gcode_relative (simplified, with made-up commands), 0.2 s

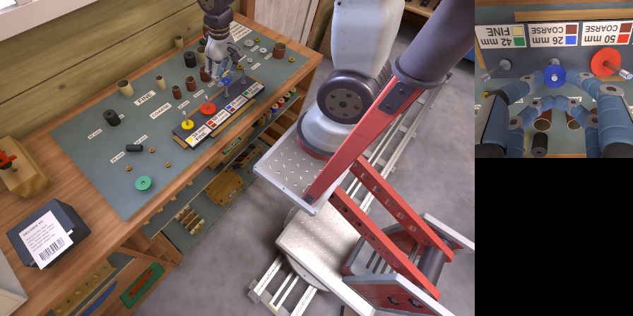R 663 40 928, 0 0 -100, 1 100 0, 23, tips 18 -18 147, 18 21 147, -18 6 143, -18 -6 143. Base. Camera 228 465 1444, 32 -38 -87, -75 -66 1

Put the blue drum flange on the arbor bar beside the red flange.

G91 G1 X-0.9 Y0.0 Z-17.6 A0.0 B0.0 C0.0 S8.6
